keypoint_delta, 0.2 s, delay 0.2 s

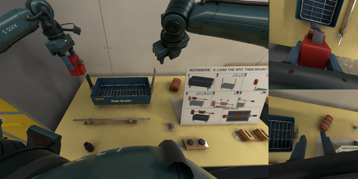R 142 203 406, 19 81 56, 90 -37 24, 35. L -292 242 426, 14 99 0, 2 0 -100, 52. Base. Head 18 44. Camera 500, 0 69 72, 100 0 0

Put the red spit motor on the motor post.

R500500500 L511516499500501511500501491 B500500500 E500500
